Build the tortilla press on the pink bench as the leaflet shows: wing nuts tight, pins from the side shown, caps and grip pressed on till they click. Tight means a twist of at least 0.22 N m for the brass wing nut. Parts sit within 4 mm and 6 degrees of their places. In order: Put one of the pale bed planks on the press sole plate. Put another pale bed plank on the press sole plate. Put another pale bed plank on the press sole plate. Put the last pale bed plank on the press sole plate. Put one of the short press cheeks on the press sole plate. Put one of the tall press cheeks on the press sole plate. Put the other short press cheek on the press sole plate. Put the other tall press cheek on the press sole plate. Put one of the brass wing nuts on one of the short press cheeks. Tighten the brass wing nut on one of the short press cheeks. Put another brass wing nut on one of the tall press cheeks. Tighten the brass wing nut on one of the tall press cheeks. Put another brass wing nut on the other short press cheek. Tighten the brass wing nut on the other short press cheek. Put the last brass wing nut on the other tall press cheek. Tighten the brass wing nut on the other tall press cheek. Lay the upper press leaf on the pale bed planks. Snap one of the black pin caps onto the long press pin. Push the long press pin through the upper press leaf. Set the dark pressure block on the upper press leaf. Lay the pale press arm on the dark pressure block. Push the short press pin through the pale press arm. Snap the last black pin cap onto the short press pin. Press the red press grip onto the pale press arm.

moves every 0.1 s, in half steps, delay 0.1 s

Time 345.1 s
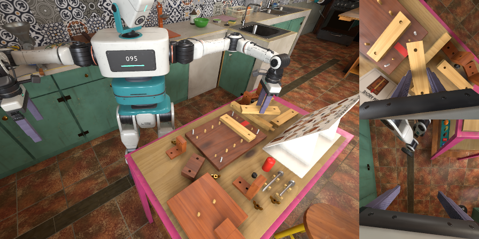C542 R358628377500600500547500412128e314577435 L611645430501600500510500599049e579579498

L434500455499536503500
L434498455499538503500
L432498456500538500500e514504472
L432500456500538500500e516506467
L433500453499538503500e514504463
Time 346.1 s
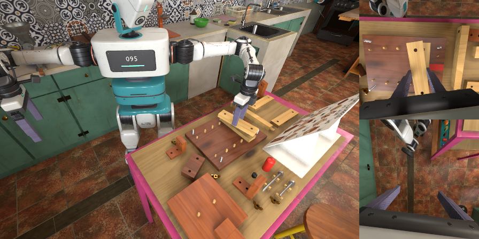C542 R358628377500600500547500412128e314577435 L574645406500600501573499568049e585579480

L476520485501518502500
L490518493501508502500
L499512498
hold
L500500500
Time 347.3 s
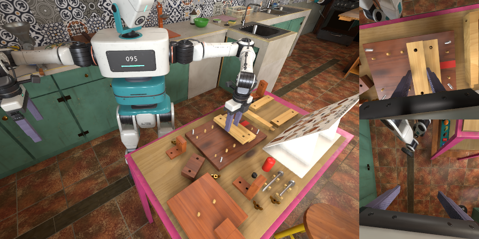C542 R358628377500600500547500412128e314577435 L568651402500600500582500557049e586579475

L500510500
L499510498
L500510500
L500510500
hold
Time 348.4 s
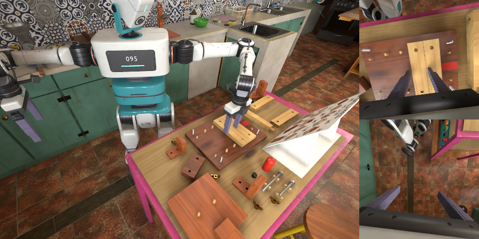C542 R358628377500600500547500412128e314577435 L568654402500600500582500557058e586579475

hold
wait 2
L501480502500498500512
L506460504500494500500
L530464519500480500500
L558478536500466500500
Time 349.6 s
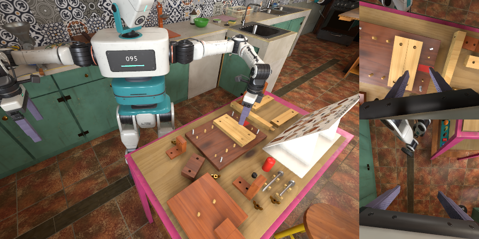C542 R358628377500600500547500412128e314577435 L591648417500600500549500587068e581579493

L576508567500454500500
L573508570502454499500
L569508572501452497500e482502534
L566508574501452497500e482506532
L565510576500454500500e483504530
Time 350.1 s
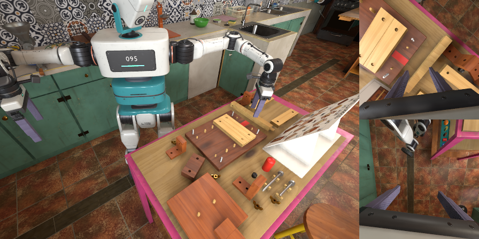C542 R358627377500600500547500412128e314577435 L611651436500600500505500600068e575579504

L564510579500454500500e485502524
L562508580501454497500e486500522
L557508580501454497500e488500518
L555508579502456499500e490500513
L546508569502462499500e494504505
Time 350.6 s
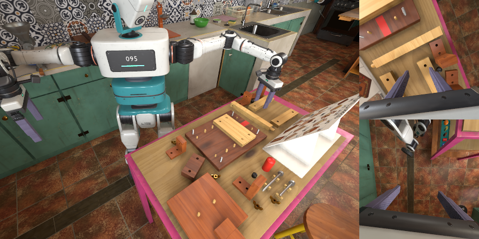C542 R358628377500600500547500412128e314577435 L626653456500600500466500594068e572580508

L537506558502468499500
L524504540499478498500
L515502524499488498500
L508500512502494499500
hold
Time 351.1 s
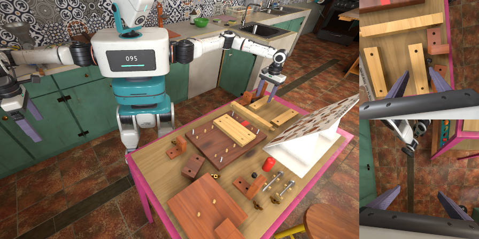C542 R358628377500600500547500412128e314577435 L635654470500600499442500581068e571580509

hold
L500500500
hold
hold
L502518499
L501534497
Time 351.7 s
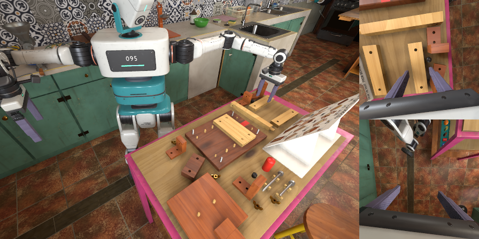C542 R358628377500600500547500412128e314577435 L635654471500600500442500581068e571580509

L501536497
L502528499
L500516500
hold
hold
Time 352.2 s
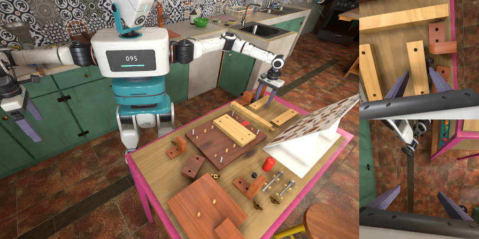C542 R358628377500600500547500412128e314577435 L636662470500600500442500581068e572582508

L500500500500500500460
L500500500500500500460
L500500500500500500460
L500500500500500500460
L500500500500500500490
L500500500500500500490
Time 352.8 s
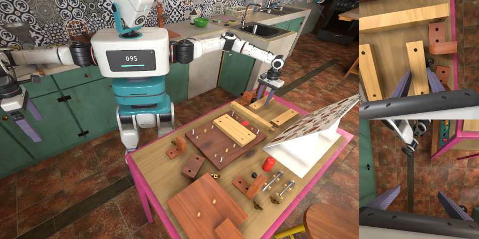C542 R358628377500600500547500412128e314577435 L636662470500600500442500581049e572582508

L500500500500500500490
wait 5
L500478500
L500454500
L497434499500502500500
L490426493500506500500
L470444472500520500500
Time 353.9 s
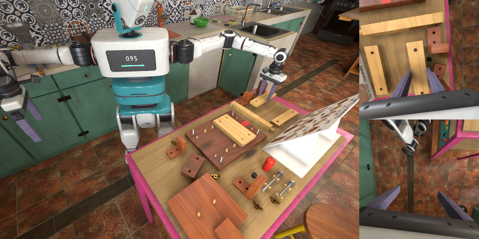C542 R358628377500600500547500412128e314577435 L635651470500600500443500582049e572579509

L449468450500532500500
L440486439500536500500e496506506
L435496437499538503500e500506500
L434500435499538503500e503502497
L434500435500538500500
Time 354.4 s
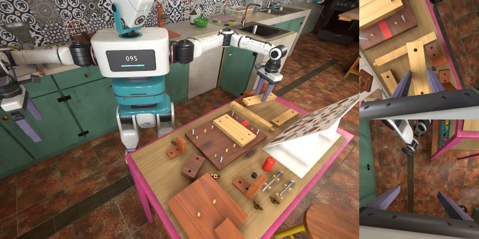C542 R358628377500600500547501412128e314577435 L620645456500600500471500596049e570578511

L433498433500538500500
L434500435499536503500
L435500437499536503500
L434500435498538501500e519508474
L434498435500538500500
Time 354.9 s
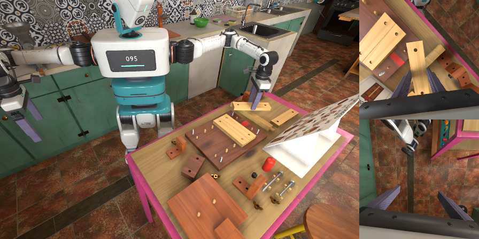C542 R358627377500600500547500412128e314577435 L602645438500600500506500600049e573577508

L434498435500538500500
L433500438501536502500
L434500435499536503500
L434498435498538501500
L435498437498538501500
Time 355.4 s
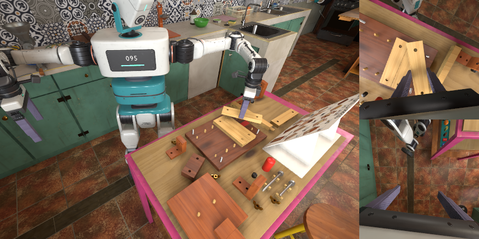C542 R358628377500600500547500412128e314577435 L584645420500600500541500591049e579577496

L435500437500538500500
L434500435500538500500
L436500434500536500500
L437500438499536503500
L446508447499532503500
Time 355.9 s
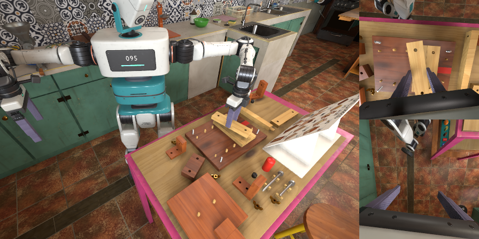C542 R358628377500600500547500412128e314577435 L566645402501600500571499570049e586578476

L458516460498526501500
L474520476500516500500
L490518491500508500500
L499512498
L500506500
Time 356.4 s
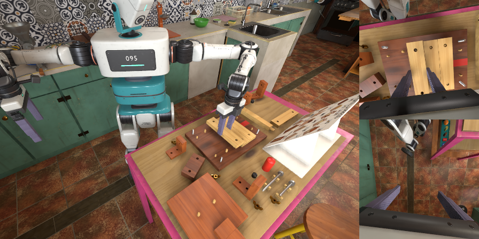C542 R358628377500600500547500412128e314577435 L558649395500600500582500557049e587579464

hold
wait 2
L500500500
L501506502
L499510503
L499510503
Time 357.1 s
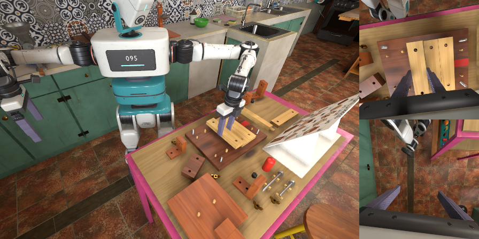C542 R358628377500600500547500412128e314577435 L558651395500600500582500557049e587579464

L500510500
L500510500
L500510500
L500510500
L500508500
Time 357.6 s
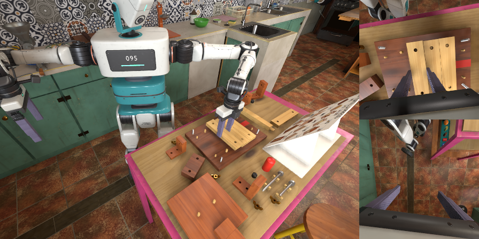C542 R358628377500600500547500412128e314577435 L558653395500600500582500557049e587580464

hold
hold
L500502500498500501510
L500502500498500501507
hold
hold
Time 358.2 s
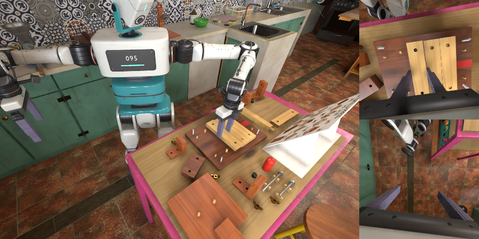C542 R358628377500600500547500412128e314577435 L558654395500600500582500557057e587580464

hold
hold
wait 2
L501480502501498502512
L507462506501494502500
L534464522500480500500
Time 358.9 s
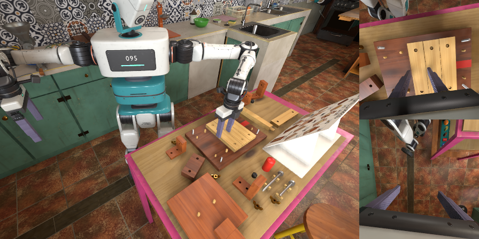C542 R358628377500600500547500412128e314577435 L558653395500600500582500557056e587579464

L560480541500466500500e497496563
L577494551500458500500e492498576
L584504555500456500500e487500574
L589508552500456500500e484498568
L590510550500456500500e484498553
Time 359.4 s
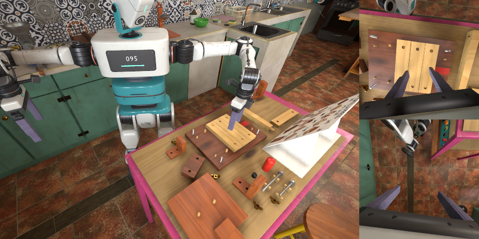C542 R358627377500600500547500412128e314577435 L574648406500600500560500580068e585578480

L593510546502454499500
L594508544502454499500
L597508540499456498500
L598508537499456498500
L598510533501456497500e502506499
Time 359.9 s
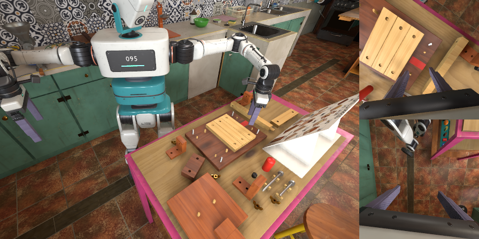C542 R358628377500600500547500412128e314577435 L603651420499600499517501599068e581577492

L599510530501456497500
L600508528502454499500
L601508525502454499500
L599510521499456498500
L598510518499458498500
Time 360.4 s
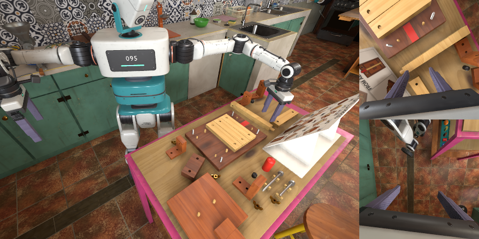C542 R358628377500600500547500412128e314577435 L627653427499600500478500597068e583578487

L587508514501462497500
L572506509501470497500
L548504505501480497500
L529502502501488497500
L515502500501494497500
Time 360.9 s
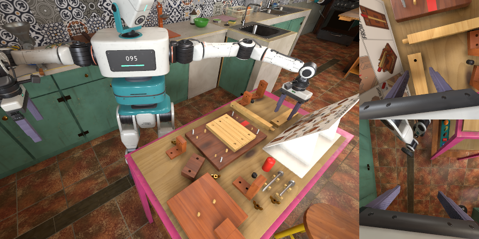C542 R358628377500600500547500412128e314577435 L649655431499600500448500585068e587579472

hold
hold
hold
hold
L501516497
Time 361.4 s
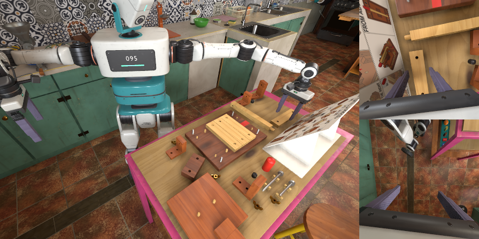C542 R358628377500600500547500412128e314577435 L651655431500600500446500584068e587579470

L503530497499498498500
L503534497
L501528497
L500516500
hold
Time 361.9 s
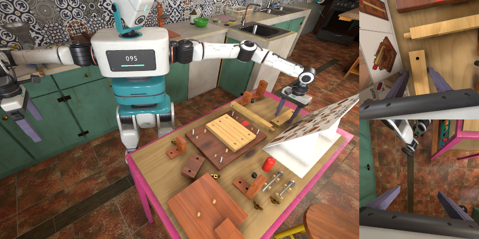C542 R358628377500600500547500412128e314577435 L651662430500600500445500584068e587580468

hold
L500498500500500500460
L500500500500500500460
L500500500500500500460
hold
hold
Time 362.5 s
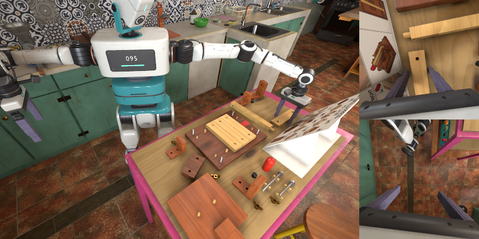C542 R358628377500600500547500412128e314577435 L651662431500600500445500584068e587580468

L502500499500500500460
L500500500500500500490
L500500500500500500490
L500500500500500500490
hold
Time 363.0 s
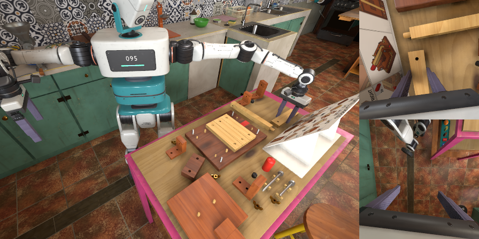C542 R358628377500600500547500412128e314577435 L651662431500600500445500583049e587580468

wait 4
L500478500
L497456499500504500500
L484440494500514500500
L469436490500524500500
L444444481500532500500e493498549
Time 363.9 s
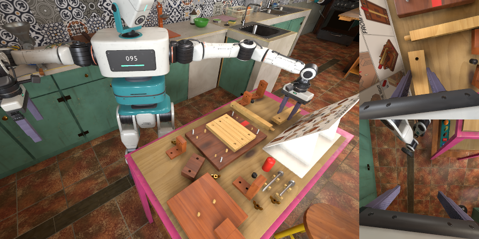C542 R358628377500600500547500412128e314577435 L649654430500600500449500586049e587579471

L420460472501536502500e491502552
L408478466501536502500e491504543
L404492466499536503500
L401498465499538503500
L401500465501538502500
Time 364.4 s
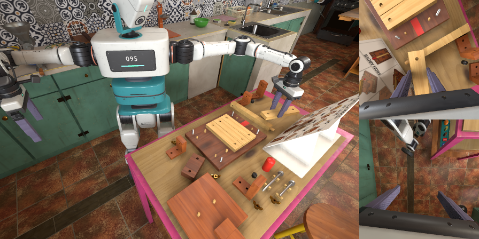C542 R358628377500600500547500412128e314577435 L629644423502600500480501598049e584579484

L401502465502538504500
L401502465502538504500
L401502465499538503500
L401500465499536503500e505504491
L401500465501536502500e508508479
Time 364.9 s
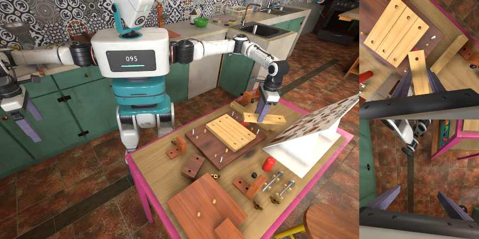C542 R358628377500600500547500412128e314577435 L602644413501600500516500599049e583578487

L401502465501538502500
L401502465501538502500
L403500464501538502500
L403500464501538502500
L403500464499536503500
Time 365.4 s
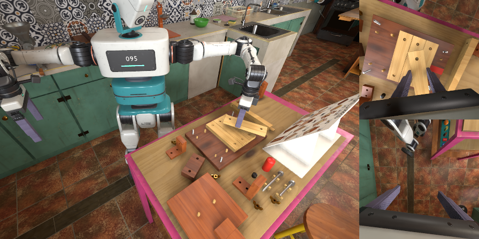C542 R358628377500600500547500412128e314577435 L575645404501600500550499587049e586579478

L404502466498536501500
L407504467500536500500
L417510471501532502500
L435516477499526503500
R500500500 L459518487498518501500
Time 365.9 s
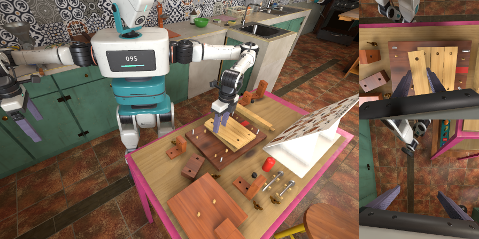C542 R358628377500600500547500412128e314577435 L549646395501600500576499565049e587580459

L480516494500510500500
L492510497500506500500
L499504498
hold
hold
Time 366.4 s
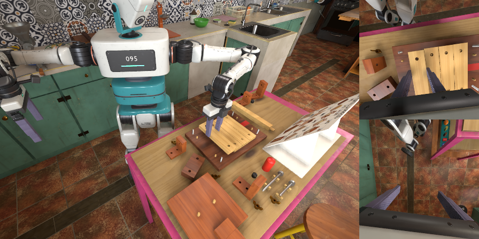C542 R358628377500600500547500412128e314577435 L543650393500600500582500557049e587581454

L500500500
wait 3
L499502503
L498506505
L498510505501500502500
L499510503
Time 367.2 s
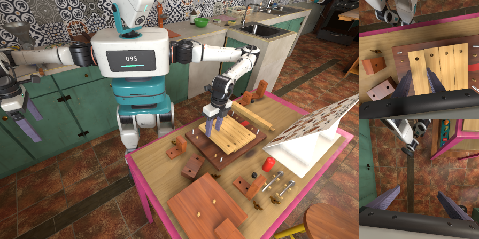C542 R358628377500600500547500412128e314577435 L543650393500600500582500557049e587581454

L500510500
L500510500
L500510500
L500508500
L500506500
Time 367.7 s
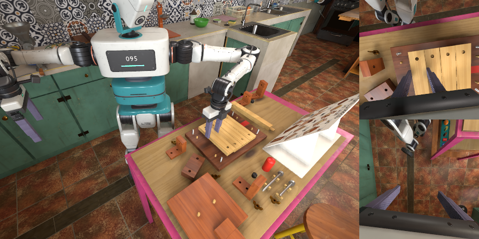C542 R358628377500600500547500412128e314577435 L543653394500600500582500557049e587581455

L500502500
hold
hold
L500500500500500500510
L500500500500500500507
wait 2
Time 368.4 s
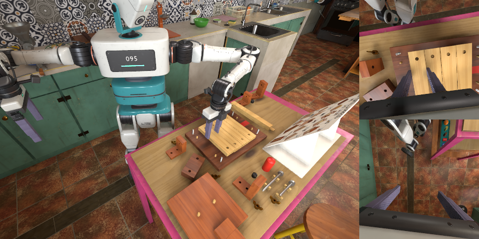C542 R358628377500600500547500412128e314577435 L543654394500600500582500557054e587581455

hold
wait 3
L500480500500502500508
L496462500500510500500
L480462494500530500500
Re500502500 L463470486500550500500e494490463
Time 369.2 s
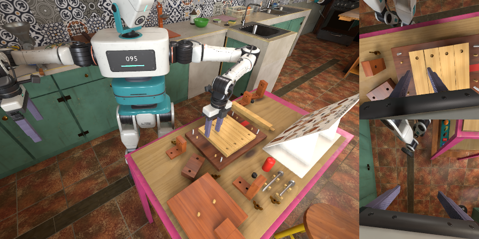C542 R358628377500600500547500412128e314577435 L543650394500600500584500554057e587581455

L450478481500562500500
L442484478500568500500
L440490479500570500500
L439492477498570501500
L437492478498568501500
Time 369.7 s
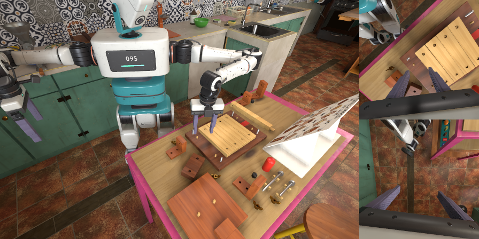C542 R358628377500600500547500412128e314577435 L529644389500600500600500499064e584580440

L437492478500568500500
L440492479500568500500e471494436
L443492480500566500500e469494446
L450494481498558501500e473496453
L459496486500548500500e477498462
